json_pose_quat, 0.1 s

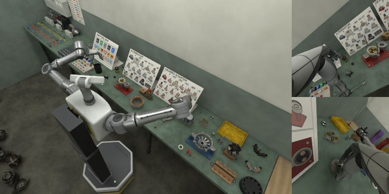R 613 -485 14, -9 -7 -99, 15 -99 5, 5, tips 17 36 123, 19 66 124, 7 48 71, -11 45 63. L 432 457 305, 0 0 -100, -100 0 0, 104, tips 9 10 133, 25 -112 135, 6 -113 135, -11 -113 131. Base. Camera -225 -703 1254, 50 42 -76, 66 -76 2
{"right": {"position": [0.613, -0.485, 0.014], "rotation": [0.031, 0.995, 0.075, -0.049], "gripper": 0.005, "thumb": [0.017, 0.036, 0.123], "index": [0.019, 0.066, 0.124], "middle": [0.007, 0.048, 0.071], "ring": [-0.011, 0.045, 0.063]}, "left": {"position": [0.432, 0.457, 0.305], "rotation": [0.001, -0.707, 0.707, -0.001], "gripper": 0.104, "thumb": [0.009, 0.010, 0.133], "index": [0.025, -0.112, 0.135], "middle": [0.006, -0.113, 0.135], "ring": [-0.011, -0.113, 0.131]}, "base": [0.000, 0.000, 0.000]}

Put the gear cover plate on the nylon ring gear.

{"right": {"position": [0.614, -0.485, 0.015], "gripper": 0.000, "thumb": [0.018, 0.049, 0.119], "index": [0.020, 0.053, 0.118], "middle": [0.007, 0.049, 0.069], "ring": [-0.011, 0.046, 0.061]}}
